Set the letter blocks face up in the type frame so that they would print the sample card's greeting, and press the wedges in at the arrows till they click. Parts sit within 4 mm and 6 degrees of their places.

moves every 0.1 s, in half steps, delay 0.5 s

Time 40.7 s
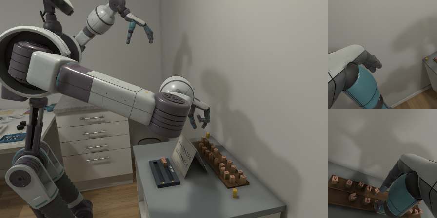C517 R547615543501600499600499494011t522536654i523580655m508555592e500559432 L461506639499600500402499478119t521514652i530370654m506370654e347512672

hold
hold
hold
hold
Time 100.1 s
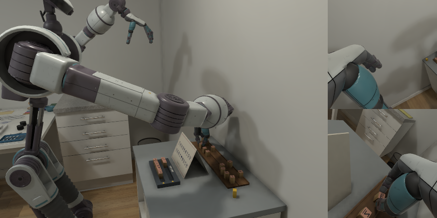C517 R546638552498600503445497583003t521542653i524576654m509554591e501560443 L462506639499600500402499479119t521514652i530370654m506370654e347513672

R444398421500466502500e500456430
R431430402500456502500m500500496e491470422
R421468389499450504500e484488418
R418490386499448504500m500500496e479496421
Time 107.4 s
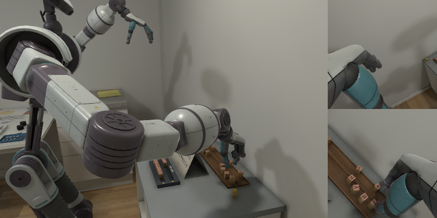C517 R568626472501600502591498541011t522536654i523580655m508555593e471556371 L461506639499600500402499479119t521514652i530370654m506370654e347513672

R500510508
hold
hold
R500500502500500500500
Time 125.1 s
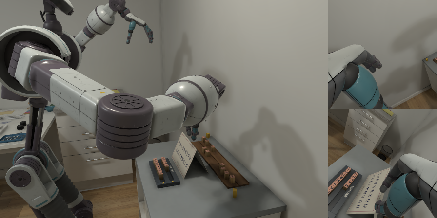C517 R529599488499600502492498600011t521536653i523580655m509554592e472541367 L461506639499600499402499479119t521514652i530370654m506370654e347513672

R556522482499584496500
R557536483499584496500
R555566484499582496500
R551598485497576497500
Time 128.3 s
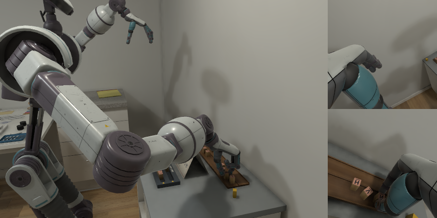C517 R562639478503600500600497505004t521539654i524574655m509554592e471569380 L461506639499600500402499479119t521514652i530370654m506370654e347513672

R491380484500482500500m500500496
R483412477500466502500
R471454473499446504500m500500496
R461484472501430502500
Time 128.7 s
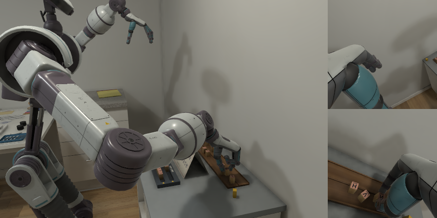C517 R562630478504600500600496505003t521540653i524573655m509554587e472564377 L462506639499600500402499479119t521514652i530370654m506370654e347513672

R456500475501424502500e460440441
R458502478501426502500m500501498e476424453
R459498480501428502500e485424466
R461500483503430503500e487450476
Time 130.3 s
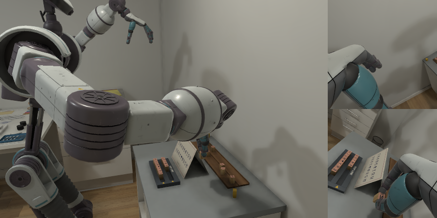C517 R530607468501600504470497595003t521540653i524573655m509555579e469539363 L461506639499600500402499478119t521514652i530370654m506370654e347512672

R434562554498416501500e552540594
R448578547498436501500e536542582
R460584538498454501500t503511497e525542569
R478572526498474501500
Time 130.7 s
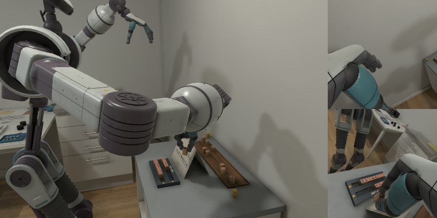C517 R516608477498600504416497554004t521540653i524573655m509556579e479542375 L462506639499600500402499478119t521514652i530370654m506370654e347512672

R488550518500488500500
R494526507
hold
R500500500
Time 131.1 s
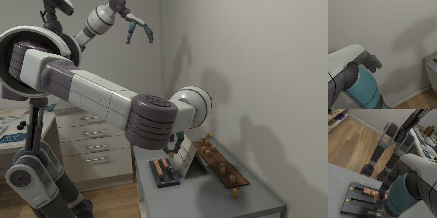C517 R501622489497600501400497493004t521540653i524573655m509556579e491552396 L461506639499600500402499478119t521514652i530370654m506370654e347512672

hold
hold
R500504502501500496500
R500508502503498495500
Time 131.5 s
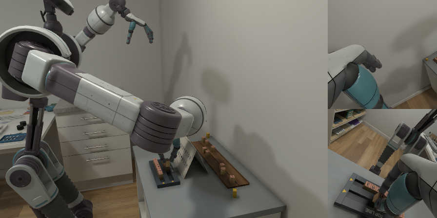C517 R499631493496600500401496484004t522540653i524573655m509556579e491555400 L462506639499600500402499479119t521514652i530370654m506370654e347513672

R498514501504498493500
R498518500504498493500
R498522501
R499524504500500498500
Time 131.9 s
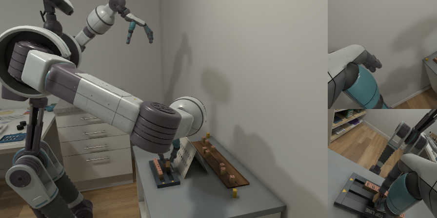C517 R499631493497600501401497485004t522540653i524573655m509556579e491555400 L462506639499600500402499479119t521514652i530370654m506370654e347513672

R499524504
R499522504t502509498i501492498
R501516502t500503499i500497499
R502510500t500499500i500500499
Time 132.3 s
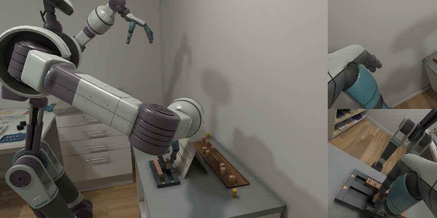C517 R499635493502600503401502483004t522540653i524573655m509556579e490557399 L461506639499600500402499479119t521514652i530370654m506370654e347513672

Ri500501500
R502502500t500499500
Rt500499500i500501500
Rt500497500i500502500
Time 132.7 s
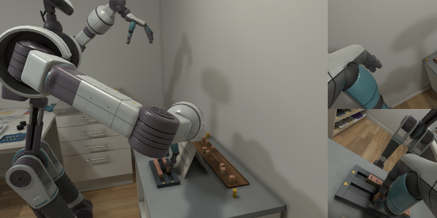C517 R498639494502600503401502483004t522540653i524574655m509556579e490559400 L462506639499600500402499479119t521514652i530370654m506370654e347513672

Rt500496500i499504500
Rt500497500
Rt500499500i499503500m500499505
R500494500t500501500m500496505
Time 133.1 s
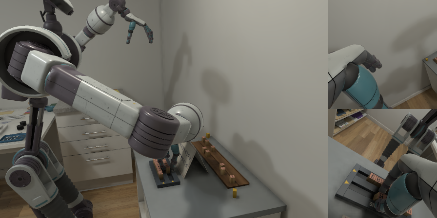C517 R499640494502600503401502483007t522538653i524576655m509556579e490559400 L461506639499600500402499479119t521514652i530370654m506370654e347513672

R500470500m500500506e505480497
R502438500m500500504e508468492
R505400505500504500500m500500504e511456488
R506376512500512502500m500500503e513452489
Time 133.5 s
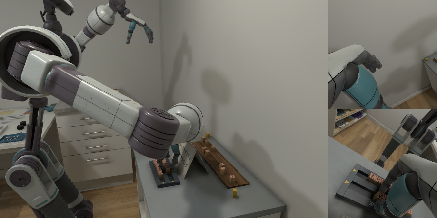C517 R499640494502600503401502483012t522535653i523580655m509555580e490559400 L461506639499600500402499479119t521514652i530370654m506370654e347513672

R516362526500526502500m500500503e515446495
R527374541500542502500m500500503e516454502
R541410561500564502500m500500503e512472509
R552446578499582504500m499500503e509488512
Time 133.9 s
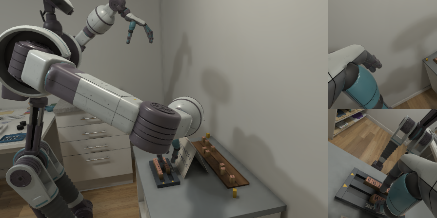C517 R499628494502600503401502484011t522536653i523581655m509554587e491554398 L462506639499600500402499479119t521514652i530370654m506370654e347513672

R559476590499596504500e506500512
R564494595501602502500m500501502e502508509
R566502597504606501500m500501501e501508506
R564500597504606499500e503502507
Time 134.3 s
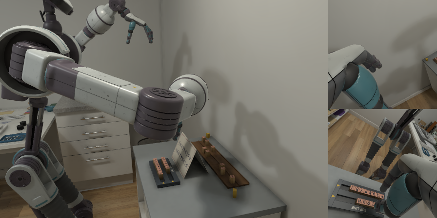C517 R504603502503600502401503514010t522536653i523581655m509553590e494544398 L461506639499600500402499479119t521514652i530370654m506370654e347513672

R559502590505598497500e506498510
R554500585505590497500e509494514
R553500580505584497500e511492523
R550500577505580497500e506520534
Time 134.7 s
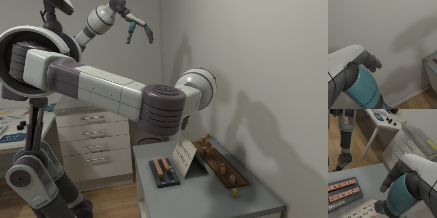C517 R517599521500600499434501575011t522536653i523581655m509554593e496544402 L462506639499600500402499479119t521514652i530370654m506370654e347513672

R548502577505580495500e499566549
R547516579505582495500e492602568
R551526582503586495500e496592587
R553548582503588495500e497572602
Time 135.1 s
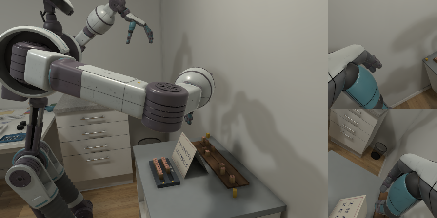C517 R529599539499600499494501600011t522536653i523581655m508554593e498542407 L461506639499600500402499478119t521514652i530370654m506370654e347513672

R553578582501586494500e492566613
R545606572501574494500e484572611
R534618557499558494500e478570595
R522606536499540494500e476558568
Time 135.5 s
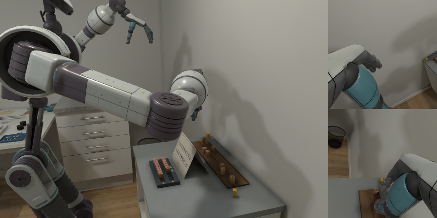C517 R539602555499600501550499586011t522536653i523581655m508554593e498558421 L461506639499600500402499479119t521514652i530370654m506370654e347513672

R510580519499522494500e479542538
R503550505e484524517
R500524500501502496500e491512504
hold
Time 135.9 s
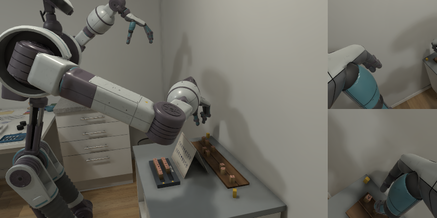C517 R549621570500600502587499549011t522536653i523581655m508554593e496571443 L461507639499600500402499478119t521514652i530370654m506370654e347513672

hold
hold
hold
R502502500
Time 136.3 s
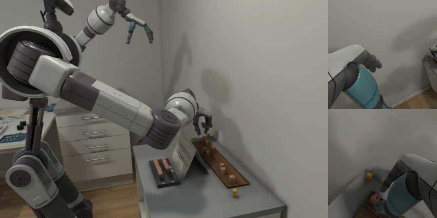C517 R551632572503600501591497540011t522536653i523581655m508554593e493577448 L461506639499600500402499479119t521514652i530370654m506370654e347512672

R505506503
R507512504
R507520504
R504524501
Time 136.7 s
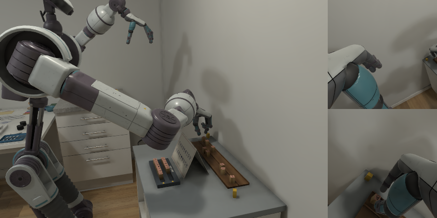C517 R551632572503600502591496540011t522536653i523581655m508554593e493577448 L462506639499600500402499479119t521514652i530370654m506370654e347513672

R502526500t499502500i500496500
R500520500t500505500i501493500
R500514500
R500508498t500505500i501493500
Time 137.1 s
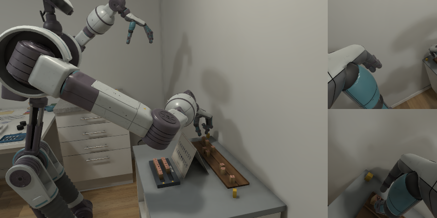C517 R552635573503600501591496540011t522536653i523581655m508554593e493578449 L461506639499600500402499479119t521514652i530370654m506370654e347513672

Rt500501499i501497499
Rt500505499i501493498m500500499
Rt501510497i502489496m500499496
R500496500t501513496i501488496
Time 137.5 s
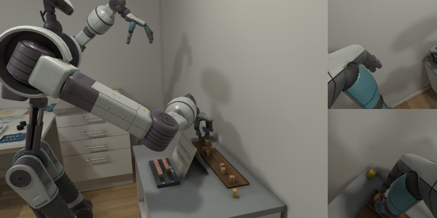C517 R552639573503600502591496540005t522540653i524575656m508554593e491580450 L461506639499600500402499479119t521514652i530370654m506370654e347513672

R500474500m500500496
R500444500i502488496m500500496e517472496
R500402500500498500500m500500496e527454490
R497374495500494502500m500500496e531444483
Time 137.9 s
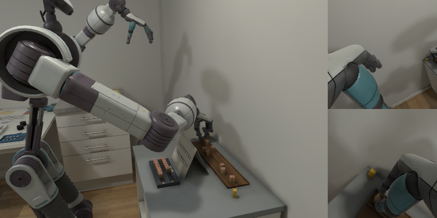C517 R552639572503600502591496540004t521540653i524574655m508554592e491580450 L461506639499600500402499479119t521514652i530370654m506370654e347513672

R488362481500482502500e531440464
R480366464498466501500t502512497m500500496e527436438
R466396443500444502500e516444405
R454430424500426502500m500500496e503452382
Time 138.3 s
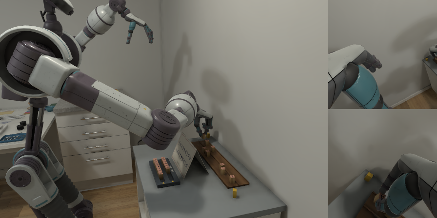C517 R552628572504600502591496541003t521540653i524573655m508554586e494575448 L462506639499600500402499479119t521514652i530370654m506370654e347513672

R447468412499416504500e497450374
R447486412499414504500t502513497m500501498e495436382
R450496414501416504500e497414397
R453500419501420506500e497412417
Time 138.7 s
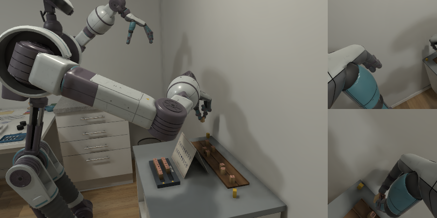C517 R548602566504600502579496561003t521540653i525573655m509554582e499562436 L461506639499600499402499479119t521514652i530370654m506370654e347513672

R456498424501424506500e490446438
R454500424501424506500e484488455
R451502419499420506500e483510465
R448502414499416504500e487512476
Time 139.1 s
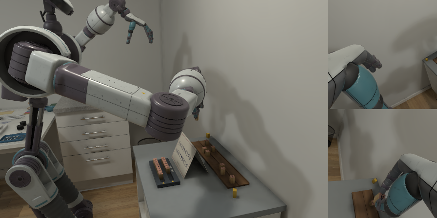C517 R537598548504600502531497595003t521540653i525573655m509555579e499549412 L462506639499600499402499479119t521514652i530370654m506370654e347513672

R444500405499406504500e490508483
R438502397499398504500e494502490
R432514394497392503500e497502495
R432536394495392503500e498508500
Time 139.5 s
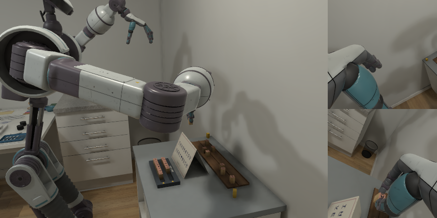C517 R527597532501600503476497597003t521540653i525573655m509555579e496543401 L461506639499600499402499479119t521514652i530370654m506370654e347513672

R439566402495400503500e496518501
R447594412495412505500e493528503
R455612430495430505500e492536506
R467612449495448503500e492538508
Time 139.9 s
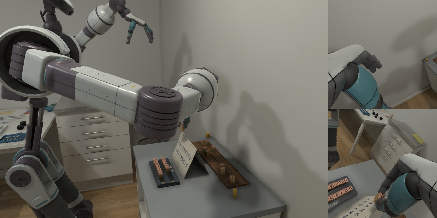C517 R514598511500600504419498558003t521540653i525573655m509555579e493544396 L461506639499600500402499479119t521514652i530370654m506370654e347513672

R480592471498468501500t503512497m500501499e493532511
R489566485498484500500
R497534495
R498514500
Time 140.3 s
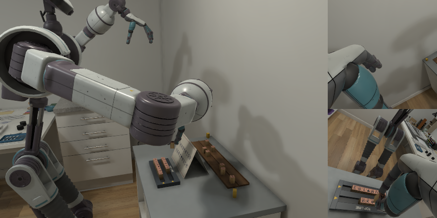C517 R502616493498600502400498499003t521540653i525573655m509555579e491549395 L461506639499600500402499479119t521514652i530370654m506370654e347513672

hold
hold
R499504498
R499510498500500498500
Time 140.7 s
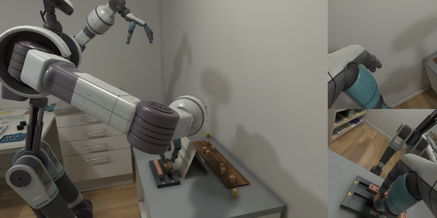C517 R500630488497600501401497484004t522540653i525573655m509556578e490555396 L461506639499600500402499479119t521514652i530370654m506370654e347513672

R496516499503498497500
R496520499t502513496i501489497
R496524501
R499528504
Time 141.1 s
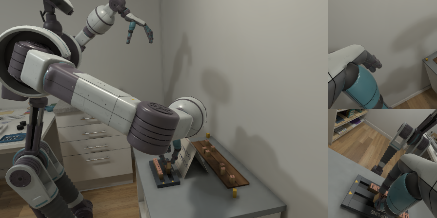C517 R500631488497600501401498484004t522540653i525573655m509556578e490555396 L461506639499600500402499479119t521514652i530370654m506370654e347513672

R499528504
R500524502t502509498i502490497
R500516502t501503499i501497499
R500512500t500499500i500501500
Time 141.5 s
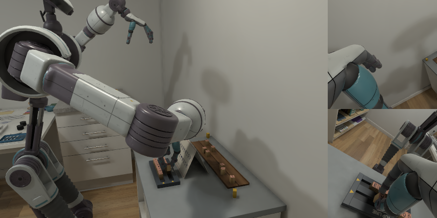C517 R499635488499600502401499483004t522541653i524574655m509556578e489556396 L461506639499600500402499479119t521514652i530370654m506370654e347513672

R502506500
R502502500i499501500
Rt500499500i499501500
Rt500497500i499503500
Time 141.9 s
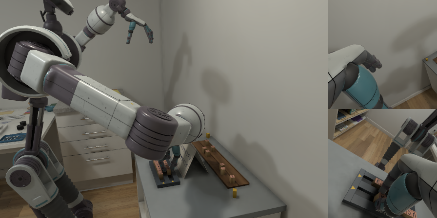C517 R499640489499600502401499483004t522540653i524574655m509556578e488559397 L462506639499600500402499479119t521514652i530370654m506370654e347513672

Rt499495500i499506499m500498503
Rm500499505
Rt500499500i500503500m500499510
R500496500t500501500
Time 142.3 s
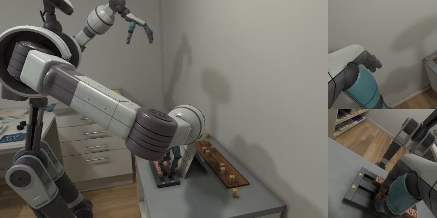C517 R499640489499600502401499483007t522539653i523576656m509556578e488559397 L461506639499600500402499479119t521514652i530370654m506370654e347513672

R500474500m500500504
R500442500500502498500m500500503e507472489
R502402500500504498500m500500503e508454481
R506376501500510500500i500499500e509444479
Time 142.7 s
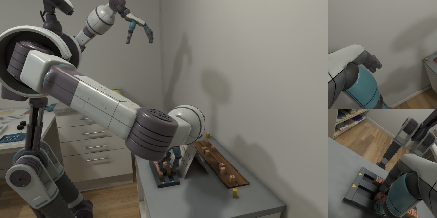C517 R500640489499600502401499483012t522535653i523579654m509554583e488559398 L461506639499600500402499479119t521514652i530370654m506370654e347513672

R516364504500522502500m500500503e505444477
R526370504500538502500e500448473
R538402503500556502500m500500502e494460466
R551436504500574502500e483474459
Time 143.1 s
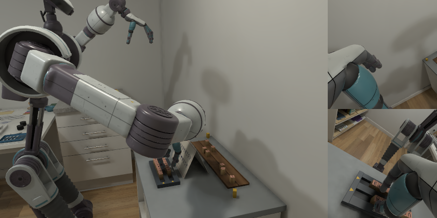C517 R500629489500600502401501485011t522536653i523581655m509554589e489554395 L462506639499600500402499479119t521514652i530370654m506370654e347513672

R560472506500588502500e474490455
R568490508501598502500e467492449
R567502505501602502500e462496444
R568502506502604500500e460494443
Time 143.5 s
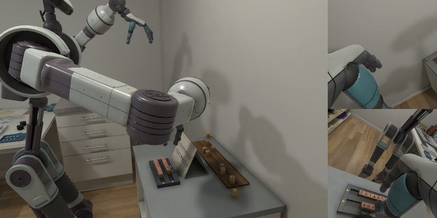C517 R505603490501600502401501510011t522536653i523580655m509554592e489543389 L461506639499600499402499479119t521514652i530370654m506370654e347513672

R570500506502604499500e459490447
R570502506503602497500e462486452
R565502505503596497500e468486460
R558502505505588497500e476488470
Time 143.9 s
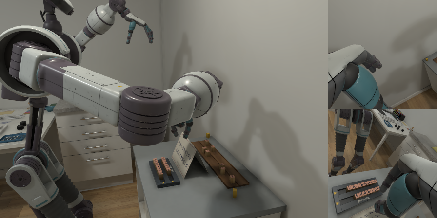C517 R518599491499600500429499570011t522536653i523580655m509554593e484541380 L462507639499600499402499479119t521514652i530370654m506370654e347513672

R556502507503582497500e486490480
R552500506503580497500e492500490
R550502506503578497500e492532500
R552510506501578494500e495558513
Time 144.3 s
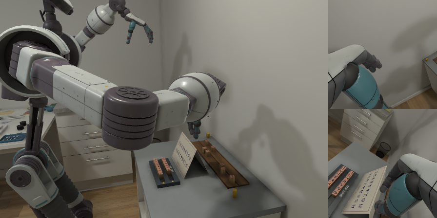C517 R530599492500600500485500599011t522536653i523580655m509554593e479539373 L461506639499600500402499479119t521514652i530370654m506370654e347513672

R554524506501582496500e504558526
R556548507501582496500
R554576506499578496500
R546604507499568496500
